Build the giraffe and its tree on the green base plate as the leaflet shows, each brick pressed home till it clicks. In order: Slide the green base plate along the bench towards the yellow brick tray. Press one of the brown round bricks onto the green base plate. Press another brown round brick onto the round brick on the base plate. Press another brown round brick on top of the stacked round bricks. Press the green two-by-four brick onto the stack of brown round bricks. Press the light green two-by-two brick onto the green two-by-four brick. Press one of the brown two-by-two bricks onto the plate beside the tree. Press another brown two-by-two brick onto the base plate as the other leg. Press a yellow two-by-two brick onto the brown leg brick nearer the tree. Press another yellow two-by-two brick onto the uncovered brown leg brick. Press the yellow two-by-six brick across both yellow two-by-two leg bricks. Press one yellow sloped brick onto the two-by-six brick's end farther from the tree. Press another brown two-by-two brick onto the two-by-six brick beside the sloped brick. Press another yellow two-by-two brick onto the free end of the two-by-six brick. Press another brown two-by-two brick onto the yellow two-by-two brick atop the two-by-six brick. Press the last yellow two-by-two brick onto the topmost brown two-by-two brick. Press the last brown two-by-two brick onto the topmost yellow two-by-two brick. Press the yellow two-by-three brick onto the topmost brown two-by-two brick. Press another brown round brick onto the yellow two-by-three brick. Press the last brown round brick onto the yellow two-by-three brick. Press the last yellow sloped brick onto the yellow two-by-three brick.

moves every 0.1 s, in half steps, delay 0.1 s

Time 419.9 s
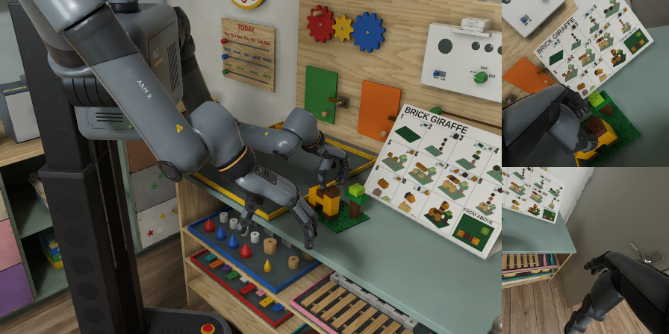C528 R512618417499600500599501489096t517487622i529606623m506607625r482607621e434501404 L558656532502600502415502448044t516484623i526424624m506424624r487460567e468627575

L483450603500504500500e464490563
L479452620e456486572
L481452624499500502500e455482566
L483454625499492502500e460482555
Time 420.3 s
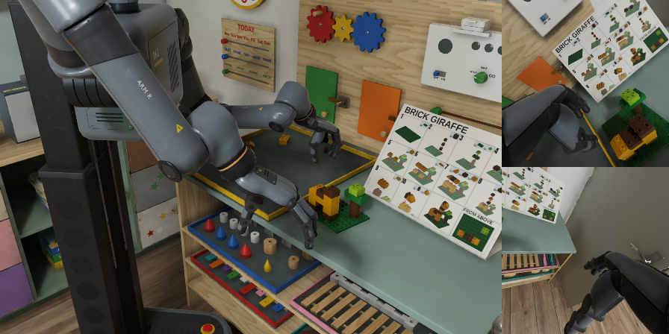C528 R512618417499600500599501489096t517487622i529606623m506607625r482607621e434501404 L554645556502600501414502449043t516483623i526424624m506424624r487460567e459624589

L485456626499484502500e466482542
L488458626502474501500e475486531
L491460628502466501500e486488522
L491464628500462500500e497490515
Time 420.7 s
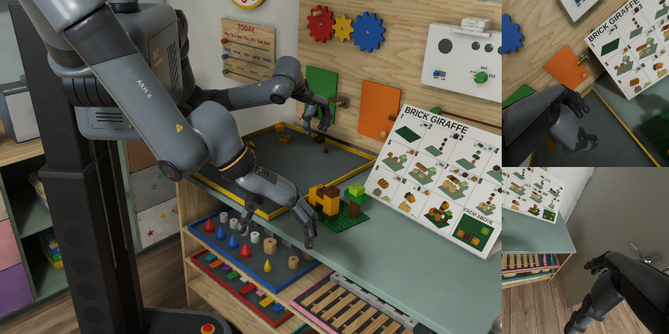C528 R512618417499600500599501489096t517487622i529606623m506607625r482607621e434501404 L551636583501600501424501435043t516483623i526424624m506424624r487460567e453621596

L490466625500462500500e500492514
L491474613500466500500e502490516
L491482602500472500500
L492494583502480501500
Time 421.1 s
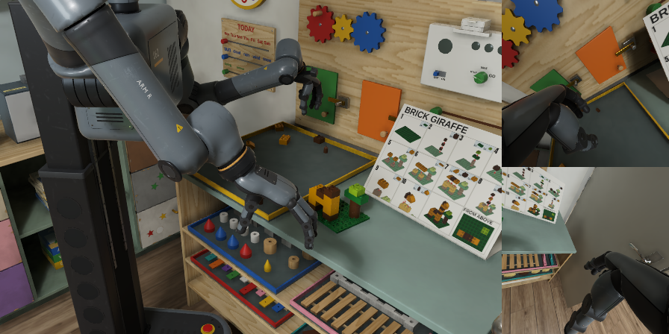C528 R512618417499600500599501489096t517487622i529606623m506607625r482607621e434501404 L549630607501600499442500418043t516483623i526424624m506424624r487460567e453619599

L493504562502486501500
L495512537502490501500
L498514518
L499510504
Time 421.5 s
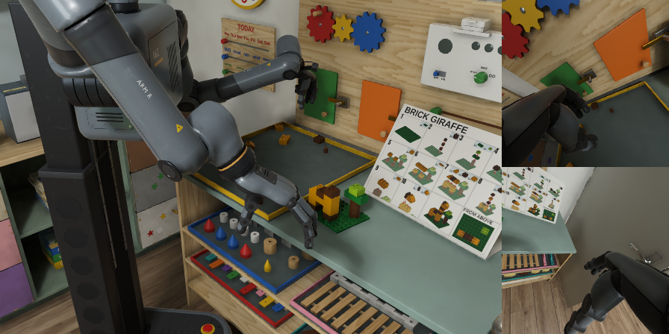C528 R512618417499600500599501489096t517487622i529606623m506607625r482607621e434501404 L548632617500600500449500414043t516483623i526424624m506424624r487460567e452618600

L500504500500500500500
hold
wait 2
R500508500e500508500 L500508500e499506502
R500522500e500522500 L500522500e499520502
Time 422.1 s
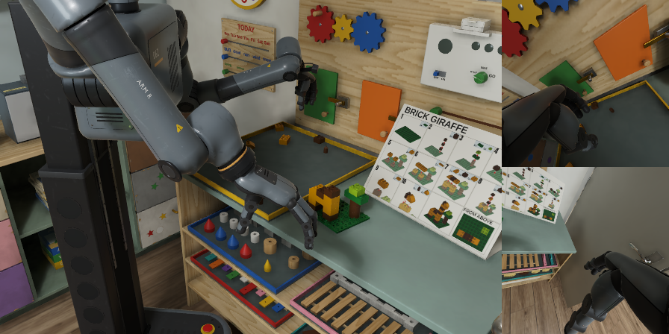C528 R512618417499600500599501489096t517487622i529606623m506607625r482607621e434501404 L548633617500600500449500414043t516483623i526424624m506424624r487460567e451619600

R500536500e500536500 L500536500e499536502
R500546500e502546497 L500546500e498544499
R500554500e507550493 L500554500e497544498
R500548500e505546496 L500548500e498544499
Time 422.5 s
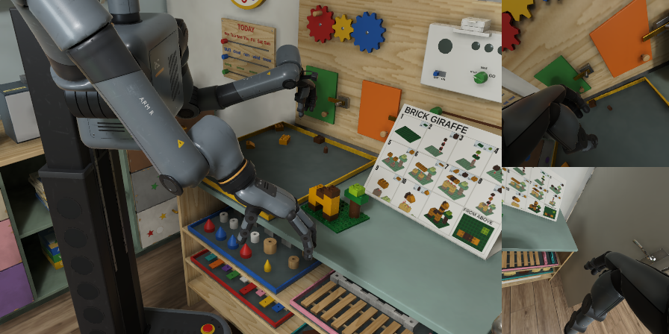C528 R512627417499600500599501489096t517487622i529606623m506607625r482607621e435510403 L548641617500600500449500414043t516483623i526424624m506424624r487460567e451627600

R500544500e501544498 L500544500e498542499
R500540500e499540502 L500540500e500542500
R500540500e499542502 L500540500e500542500
R500540500e499542502 L500540500e500542500
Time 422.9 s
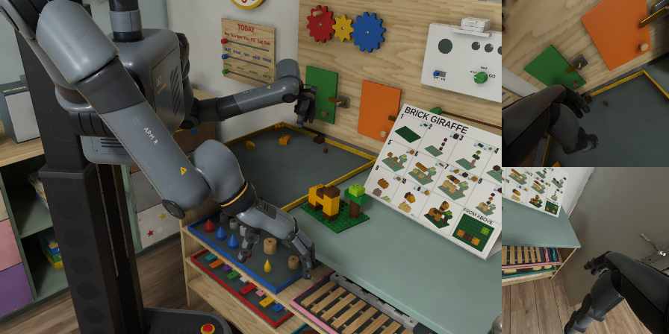C528 R512636417499600500599501489096t517487622i529606623m506607625r482607621e436520403 L548651617500600500449500414043t516483623i526424624m506424624r487460567e451636600

R500542500e500542500 L500542500e500542500
R500540500e500542500 L500540500e500542500
R500532500e494536506 L500532500e503540502
R499518502e491524511 L500518500e505530503
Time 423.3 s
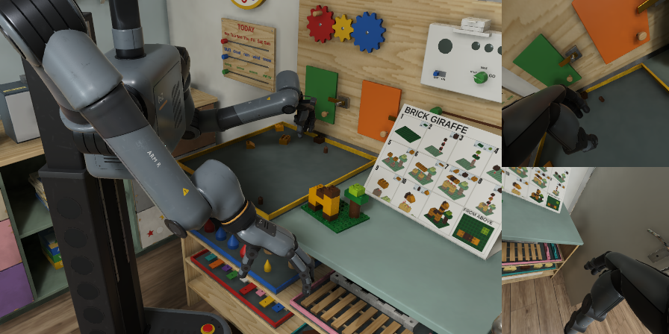C528 R512645417499600500599501489096t517487622i529606623m506607625r482607621e435528403 L548660617500600500449500414043t516483623i526424624m506424624r487460567e451645600

hold
hold
hold
hold
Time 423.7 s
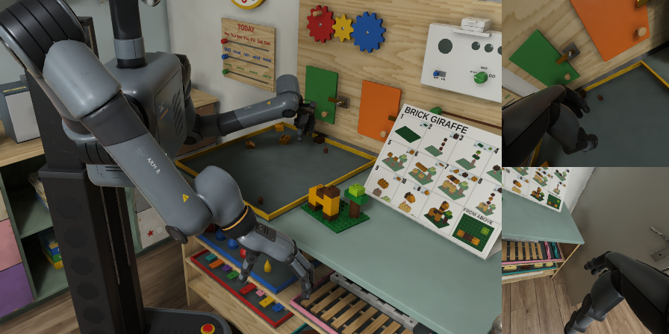C528 R512646417499600500599501489096t517487622i529606623m506607625r482607621e434529404 L548661617500600500449500414043t516483623i526424624m506424624r487460567e451647600

hold
L495490511500504500500t501498500
L491478528500510500500t501491499i500504500m500504500r500500498
L481480562500524500500t500498500i500501500m500501500r500500499
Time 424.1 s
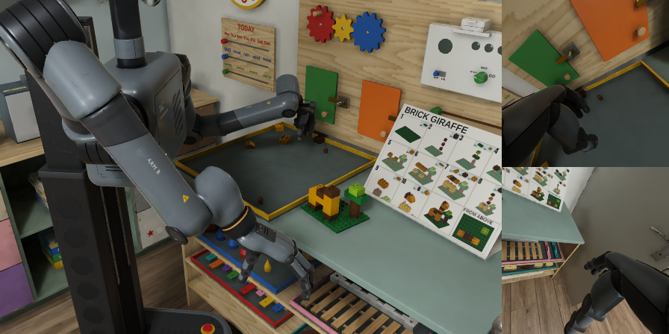C528 R512647417499600500599501489096t517487622i529606623m506607625r482607621e434529404 L548660619500600500447500415042t517482623i526424624m506424624r487460567e450646602

L473490597500536500500t501491499i500505500m500505500r500500498
R500500500 L465502620500546500500t500503500i500499500m500499500r500500501
L463514631501550498500
L463522634501552498500i500498500m500498500
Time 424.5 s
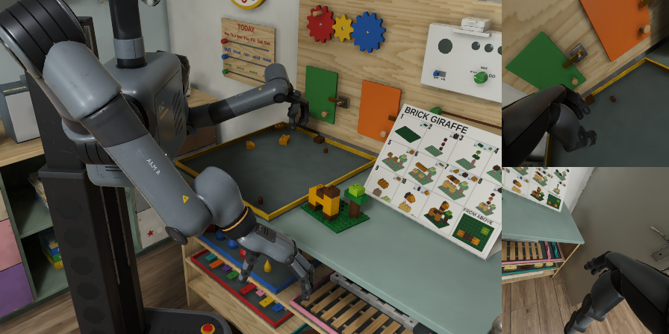C528 R512647417499600500599501489096t517487622i529606623m506607625r482607621e434529404 L542658639499600500425499434034t517477623i526427624m506427624r487460566e439640608

L466528633501552498500
L467532631501548498500
L469534628501544498500
L476536618503536499500
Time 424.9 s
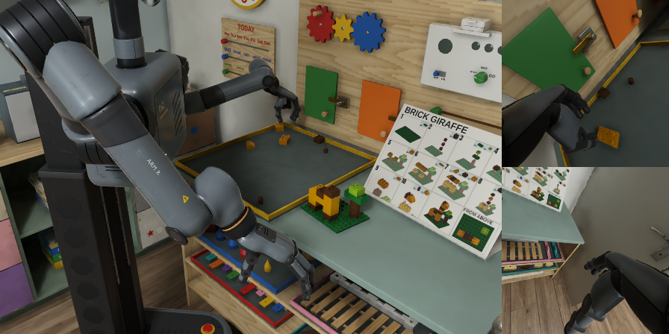C528 R512647417499600500599501489096t517487622i529606623m506607625r482607621e434529404 L535665668500600500406500465039t517481623i526425624m506425624r487460567e437630617

L481536602503526499500
L486538577502518501500
L491540554502512501500
L495534530503508499500
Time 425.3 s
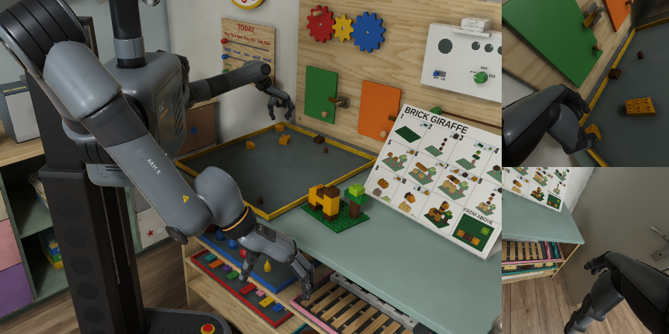C528 R512647417499600500599501489096t517487622i529606623m506607625r482607621e434529404 L531672687500600500401500483039t517481623i526425624m506425624r487460567e447625621

L497524512
L499512502500500500500
hold
hold
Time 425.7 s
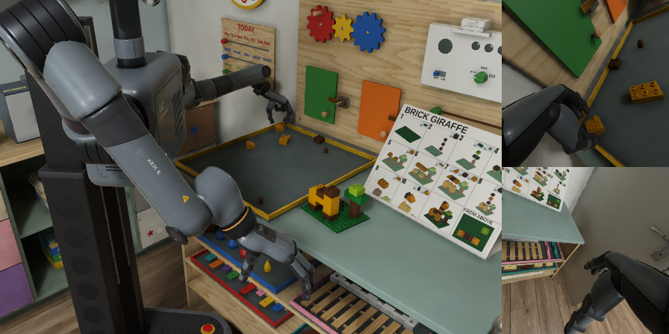C528 R512647417499600500599501489096t517487622i529606623m506607625r482607621e434529404 L530677690500600500401500485039t517481623i526425624m506425624r487460567e449625621

hold
L500500500
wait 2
L503510499
L503520499502500501500
L503524499
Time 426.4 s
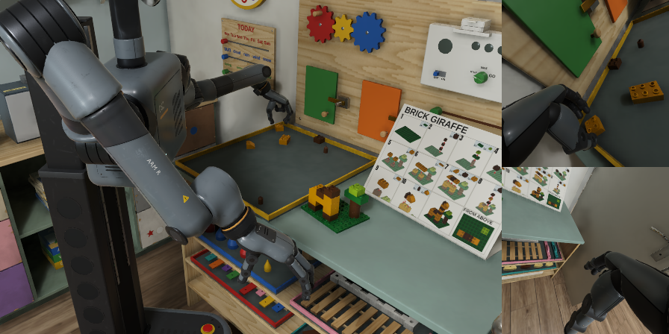C528 R512647417499600500599501489096t517487622i529606623m506607625r482607621e434529404 L531678690500600500401500485039t517481623i526425624m506425624r487460567e450625621

L503522499
L501518498
L500512500
L500504500
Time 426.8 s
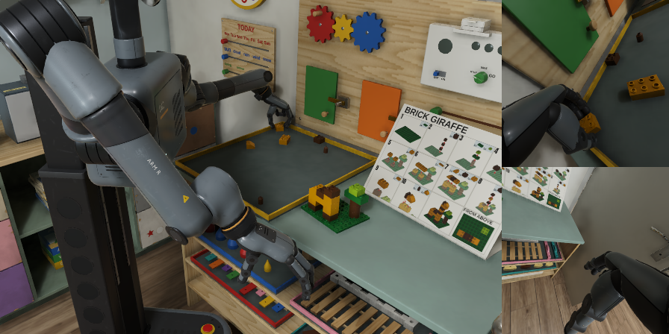C528 R512647417499600500599501489096t517487622i529606623m506607625r482607621e434529404 L531682690500600501401500485039t517481623i526425624m506425624r487460567e451626620

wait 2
Lt500500501m500500501
Lt500498500i500502500m500502500
Lt500495500i500504500m500504500
Lt500495500i500504500m500505500
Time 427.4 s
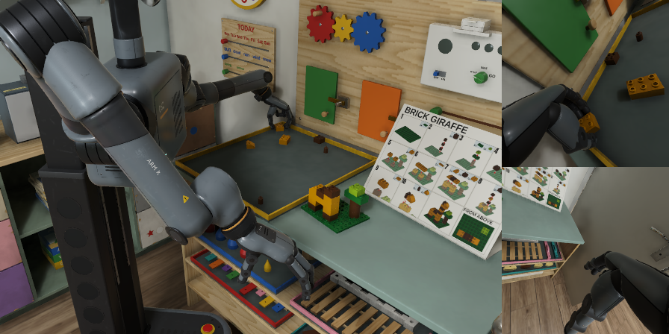C528 R512647417499600500599501489096t517487622i529606623m506607625r482607621e434529404 L531683690500600501401500485038t517480623i526426624m506426624r487460567e451626620

Li500504500m500505500
Lt500497500i500504500m500505500
Lt500501500i500504500m500501500
Li500504500m500499500
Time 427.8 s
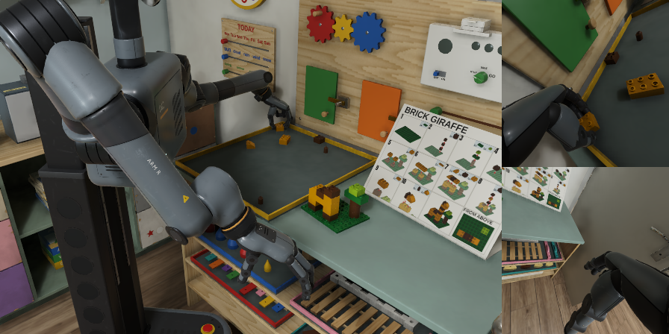C528 R512647417499600500599501489096t517487622i529606623m506607625r482607621e434529404 L531683690500600501401500485030t517477624i526431625m506431625r487460567e451626620

Lt500492499m500504499
Lt502475493i499509497m500512496r500500498
Lt504461485i499516494m500518492r500500497
Lt505460482i498519493m500519491
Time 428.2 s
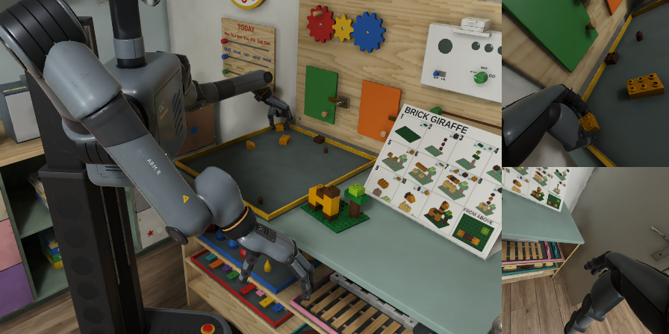C528 R512647417499600500599501489096t517487622i529606623m506607625r482607621e434529404 L531683690500600501401500485026t517475623i525432624m506432624r487460566e451626620

Lt505460482i498520493m500521491r500500497
Lr500500497
hold
Lt506461483r500500497
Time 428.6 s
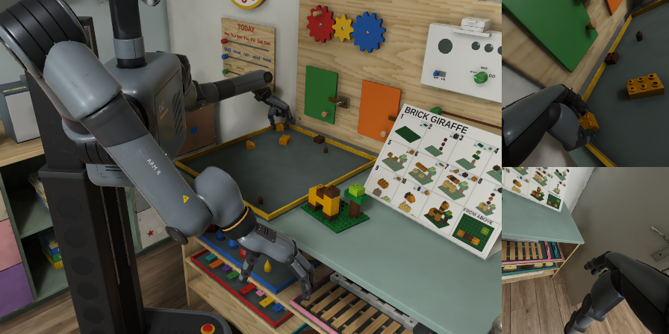C528 R512647417499600500599501489096t517487622i529606623m506607625r482607621e434529404 L531683690500600501401500485025t516474623i525432624m506432624r487460562e451626620

hold
hold
L500482500r500499498
L501464496
L503446478
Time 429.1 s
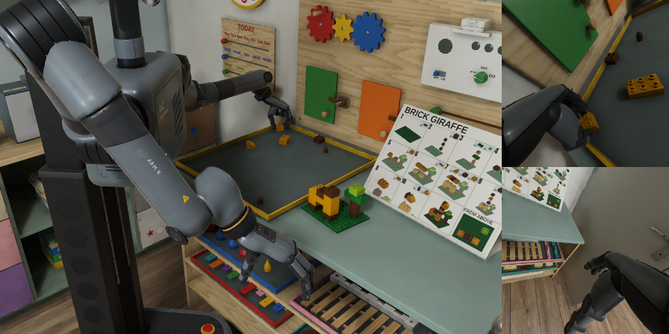C528 R512647417499600500599501489096t517487622i529606623m506607625r482607621e434529404 L531680690500600501401500485025t516474623i525432624m506432624r487459559e450625621

L507436452r500499498
L514440416
L521450387
L523460372498504499500
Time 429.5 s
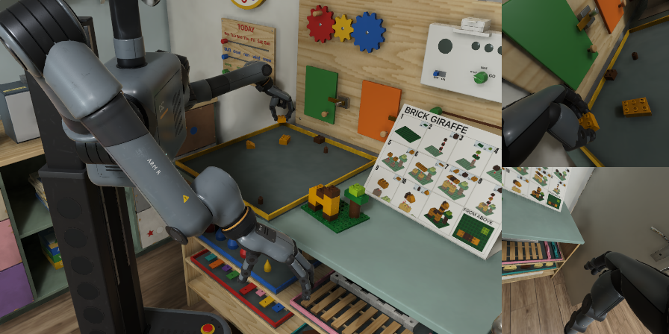C528 R512647417499600500599501489096t517487622i529606623m506607625r482607621e434529404 L534668677500600502401500485025t516474623i525432624m506432624r487458557e439628619

L523466369498506499500
L522472367498512499500
L522474367498518499500
L521476366498522499500
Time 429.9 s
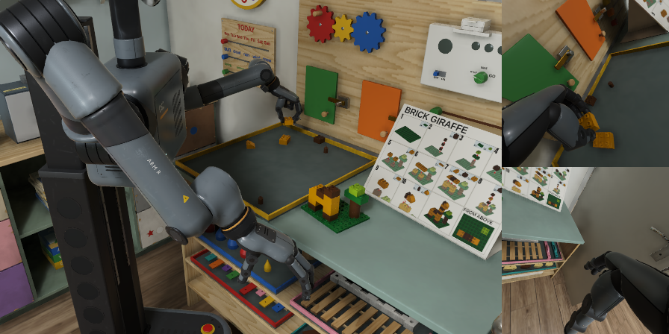C528 R512647417499600500599501489096t517487622i529606623m506607625r482607621e434529404 L538661649501600502400501491025t516474623i525432624m506432624r487458556e433632615

L522478364498524499500
L521478366497528501500
L521478366499532502500
L521480366500534500500
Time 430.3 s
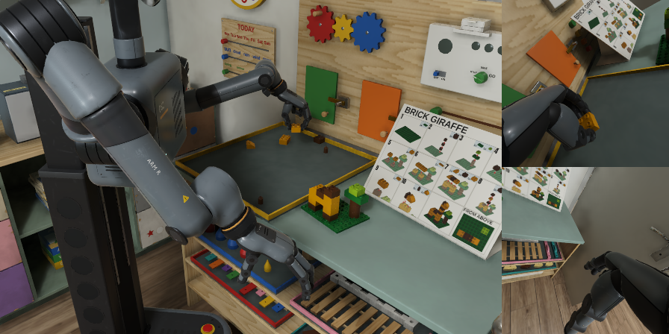C528 R512647417499600500599501489096t517487622i529606623m506607625r482607621e434529404 L543656620501600501401501510025t516474623i525432624m506432624r487458556e434633614

L523480365498534499500
L521482366498534499500
L522482367498534499500
L522484367498536499500
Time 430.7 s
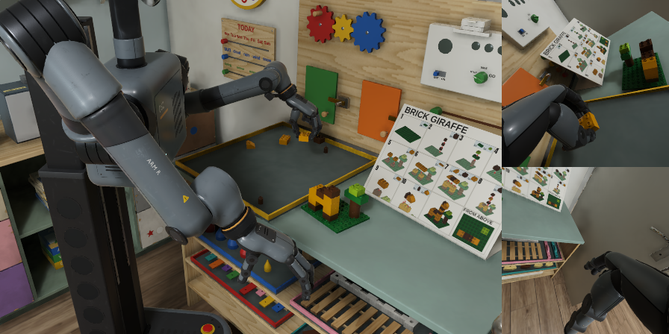C528 R512647417499600500599501489096t517487622i529606623m506607625r482607621e434529404 L547652591502600501406502534025t516474623i525432624m506432624r487458556e443633615

L523484365500536500500
L523486365500538500500
L523486365498538499500
L524490368498538499500
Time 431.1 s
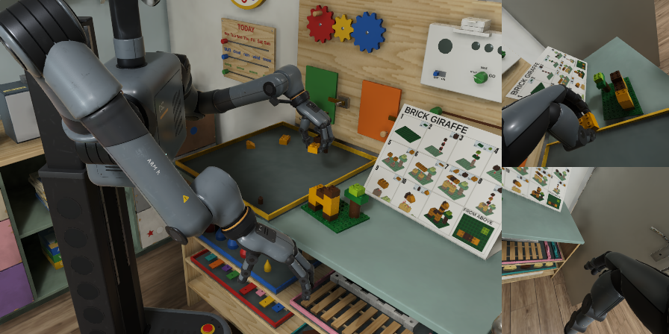C528 R512647417499600500599501489096t517487622i529606623m506607625r482607621e434529404 L552649562502600501419501559025t516474623i525432624m506432624r487458556e461632615

L526494372498538499500
L523500384499534497500
L518508402499528497500
L513524432498520499500
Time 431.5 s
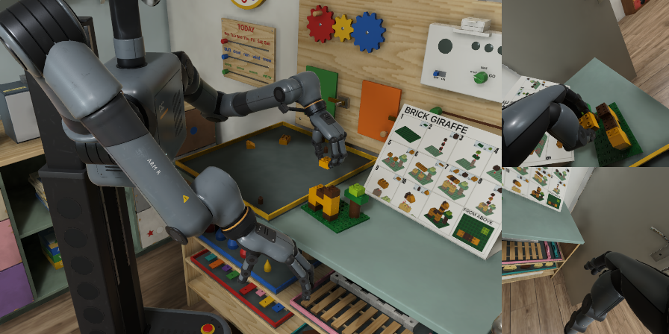C528 R512647417499600500599501489096t517487622i529606623m506607625r482607621e434529404 L557648536503600501437501577025t516474623i525432624m506432624r487458556e479632608

L509534461498512499500t507461482r500499500
L504534483498506499500
L501524496
L500512500
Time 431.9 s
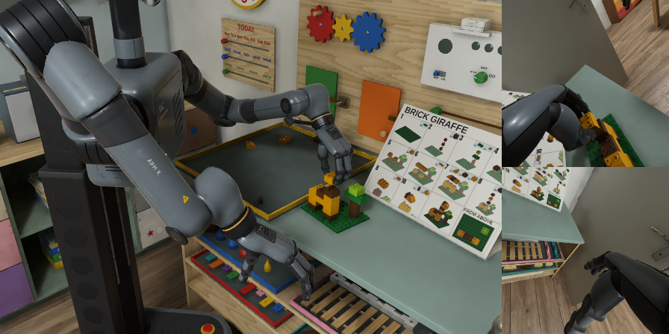C528 R512647417499600500599501489096t517487622i529606623m506607625r482607621e434529404 L558654528503600500443502582025t518474623i525432624m506433624r486457556e481634605

L500504500
hold
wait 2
L502502501
L504504501
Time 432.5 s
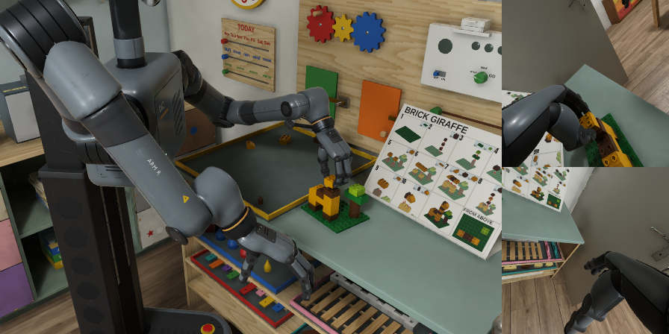C528 R512647417499600500599501489096t517487622i529606623m506607625r482607621e434529404 L558655528503600500443502582025t518474623i525432624m506433624r486457556e480634605

L503508499
L500508500
L499510502
L500512500
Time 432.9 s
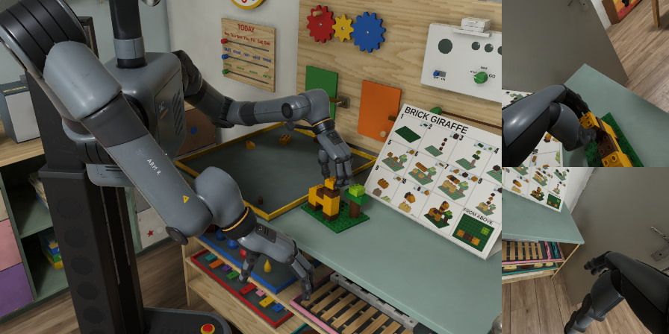C528 R512647417499600500599501489096t517487622i529606623m506607625r482607621e434529404 L559657528503600500443502582025t518474623i525432624m506433624r486457556e480635605

L500514500
L500514500
L499522502
L499528502
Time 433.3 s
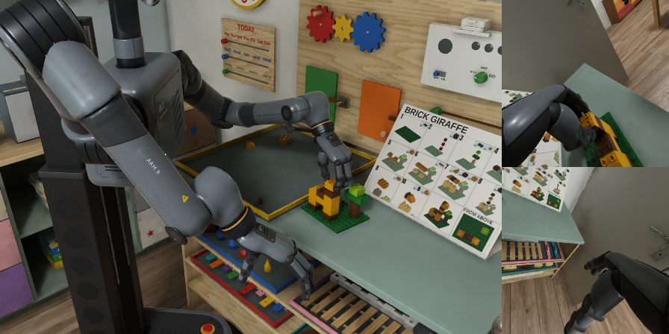C528 R512647417499600500599501489096t517487622i529606623m506607625r482607621e434529404 L559658528504600500443503582025t517474623i525432624m506433624r486457556e479635604

L499534502t505461482m500520491
L499540502
L499536502
L498530503
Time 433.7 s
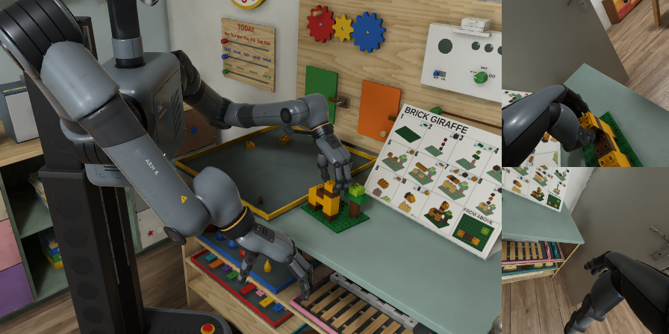C528 R512647417500600500599500489096t517487622i529606623m506607625r482607621e434529404 L558660528505600499443504582025t516474623i525433624m506433624r486457556e479635604

L499524504
L501518503
L501510503
L501504503
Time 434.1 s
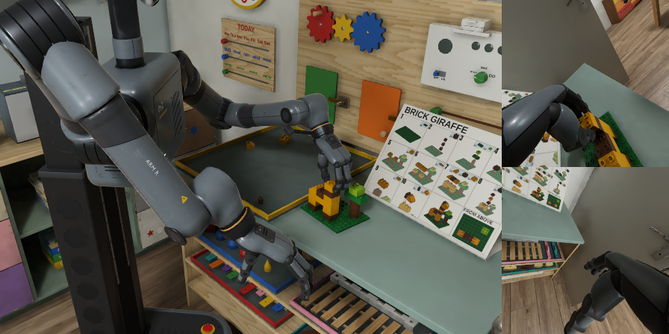C528 R512647417499600500599501489096t517487622i529606623m506607625r482607621e434529404 L558660528504600499443503582025t516474623i525433624m506433624r486457556e479635604

R502500501
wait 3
L501502503t502479494i499510498m500510497
L501500503t500499500i500501500m500501500
Lt500501500i500499500m500499500
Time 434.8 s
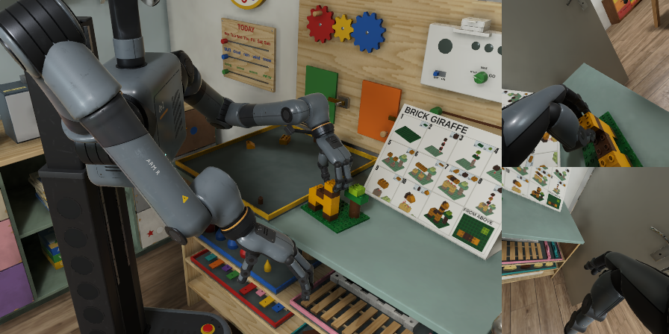C528 R512647417499600500599501489096t517487622i529606623m506607625r482607621e434529404 L559659528504600499443502582026t516475623i525433624m506432624r486457556e479635605

L500500500t500501500i500499500m500499500
L500500500t500501500i500498500m500498500
Lt500502500i500497500m500498500
Lt500509500i501490500m500491500r500501504
Lt501511500i501489500m500489500r500501505
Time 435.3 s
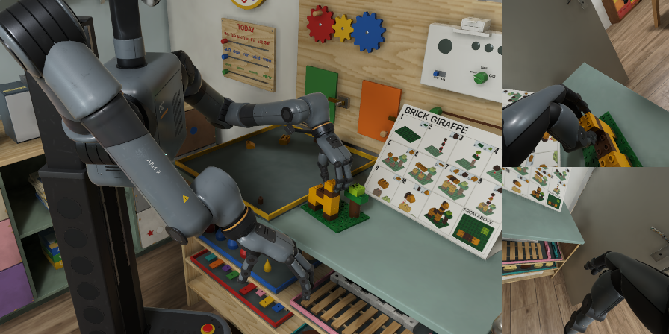C528 R512647417499600500599501489096t517487622i529606623m506607625r482607621e434529404 L559659528503600500443502582032t516478623i526429624m506429624r486457556e479635605

Lt501508500i501492500m500492500r500501505
Li500497500r500501505
L500496500r500501505
L500484500t500499500r500501504
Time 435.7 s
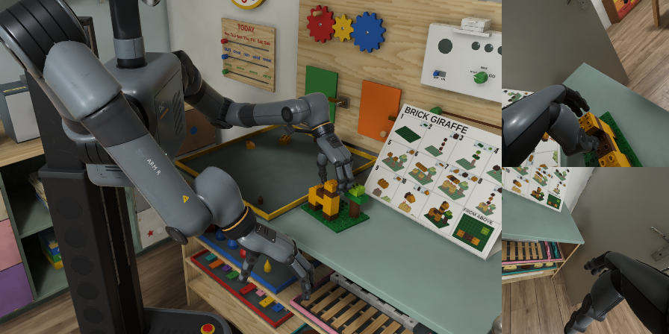C528 R512647417499600500599501489096t517487622i529606623m506607625r482607621e434529404 L559659528503600500443502582051t517487623i527420624m506420624r487459563e479635605

L499470504500498500500t500499500r500501503
L500458522501490498500
L500452543502480497500e487494516
L501462579503464495500e462496525
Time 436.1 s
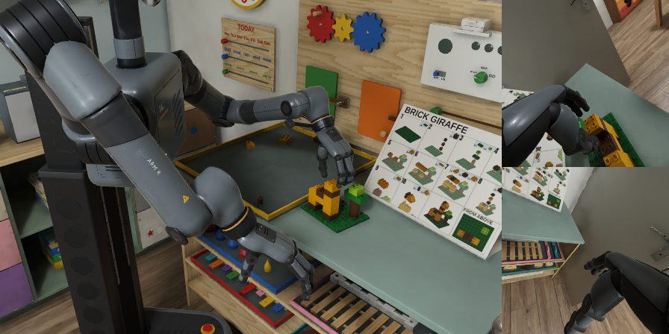C528 R512647417499600500599501489096t517487622i529606623m506607625r482607621e434529404 L559652531504600500439502579050t517486623i527420624m506420624r487460567e479633607

L501476608504450493500
L501488623504442491500
L501498627503440488500
L497506629503442488500
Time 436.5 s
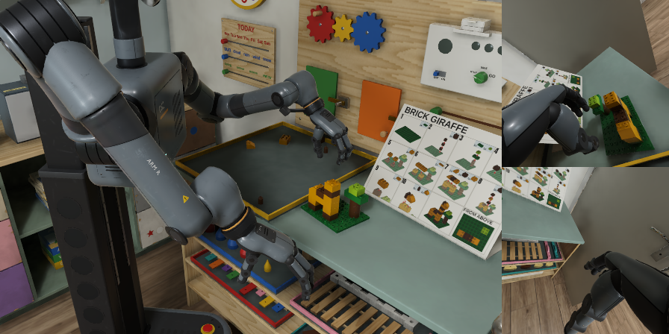C528 R512647417499600500599501489096t517487622i529606623m506607625r482607621e434529404 L559647554509599505415505552050t517486623i527420624m506420624r487460567e464633613

L495510628503444488500
L495514628502446487500
L493518629502448487500
L492522630503450485500
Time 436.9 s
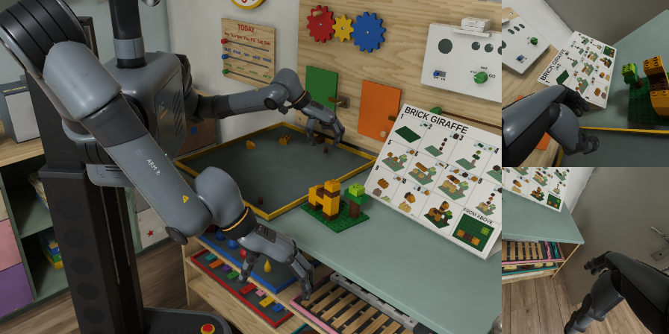C528 R512647417499600500599501489096t517487622i529606623m506607625r482607621e434529404 L559649582516598511402514514050t517486623i527420624m506420624r487460567e448636613

L490524629501452484500
L491526628501456484500
L492530626501460484500
L494532627502464487500
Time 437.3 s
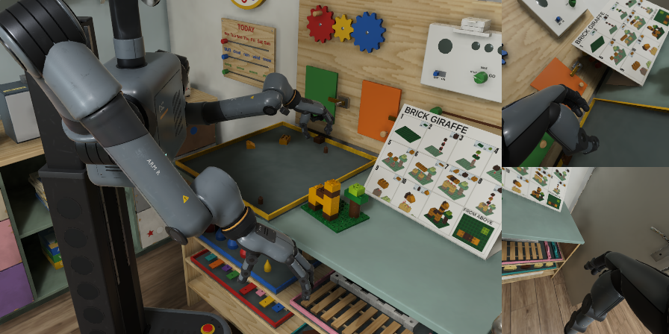C528 R512647417499600500599501489096t517487622i529606623m506607625r482607621e434529404 L557654609522596517405525481050t517486623i527420624m506420624r487460567e437640608

L494534627502468487500
L496536624503472485500
L496542617503476485500
L497548600503482488500
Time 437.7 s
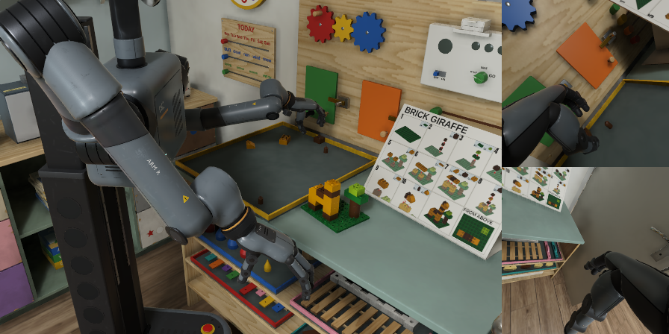C528 R512647417499600500599501489096t517487622i529606623m506607625r482607621e434529404 L556661636527593523415535461050t517486623i527420624m506420624r487460567e435643604

L499552583502486489500
L498552558502490494500
L499548535501494496500
L501536517
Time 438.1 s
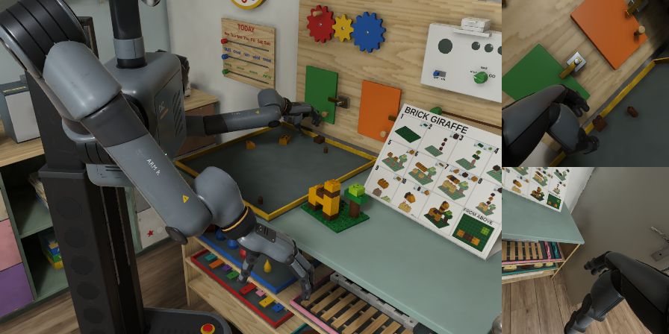C528 R512647417499600500599501489096t517487622i529606623m506607625r482607621e434529404 L556671652531591527421540454050t517486623i527420624m506420624r487460567e437646600

L500524507501498498500
L500514500
L500504500502500501500
hold
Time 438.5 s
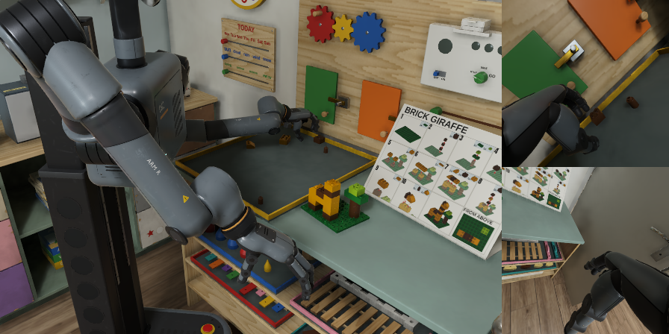C528 R512647417499600500599501489096t517487622i529606623m506607625r482607621e434529404 L556676653531591527422541453050t517486623i527420624m506420624r487460567e438647599

hold
hold
L504506501500498500500t500494500i499505500m500505500
L511510502t500489500i499511500m500511500
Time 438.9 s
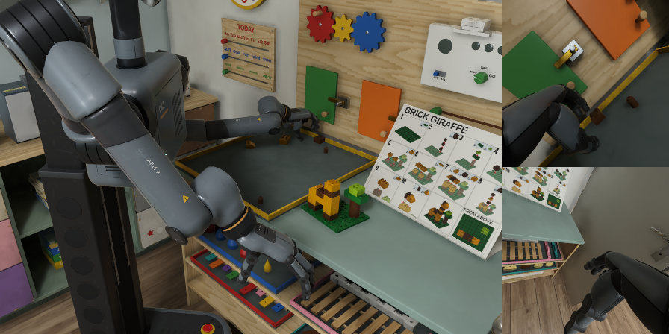C528 R512647417499600500599501489096t517487622i529606623m506607625r482607621e434529404 L556676653531591528422541453049t517486623i527421624m506421624r487460567e438647598

L511512505t500488500i499512500m500512500
L509510508t500497500i500501500m500501500
L509508508t501485497i500506499m500506498r500500498
L511506509t500499500i500503500m500503500r500499500
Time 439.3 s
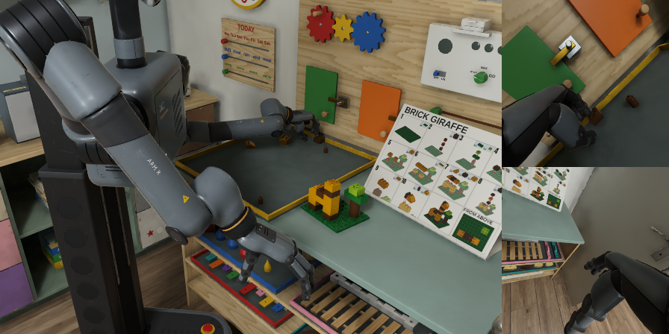C528 R512647417499600500599501489096t517487622i529606623m506607625r482607621e434529404 L558678655531591528422541453030t517475623i526429624m506429624r487460567e441648598

L512506510t500498500i500504500r500500501
L514504511t500497500i500502500m500502500r500500501
L512504510t502480494i499509498m500508497r500500497
L511504509t500499500i500501500m500501500r500500499
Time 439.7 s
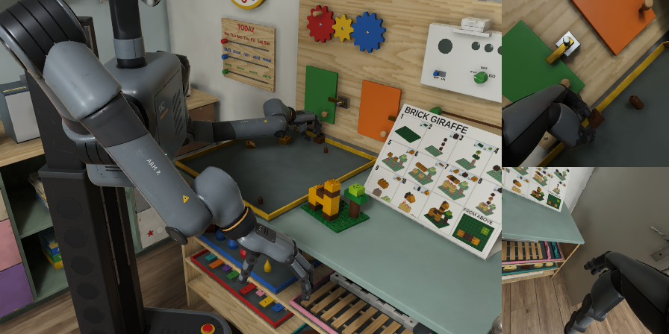C528 R512647417499600500599501489096t517487622i529606623m506607625r482607621e434529404 L561679657531591528422541453015t518467622i525435624m506435623r487460566e445648599

L507506507t499506502i500498501m500498502
L506508506m500495502r500500502
L503510502
L502512501
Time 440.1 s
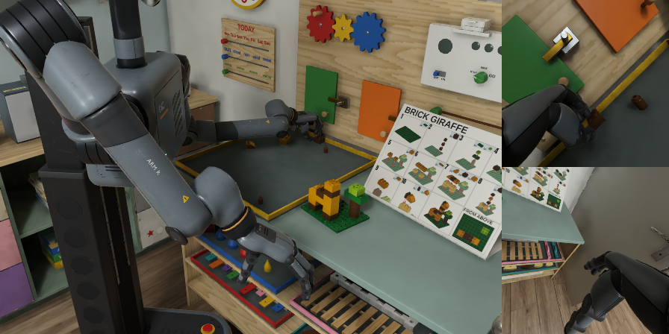C528 R512647417499600500599501489096t517487622i529606623m506607625r482607621e434529404 L563680658531591528422541453022t517472624i525434625m506433625r487460566e446648599

Lt500501500
hold
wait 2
L493512496
L488512492e486500500
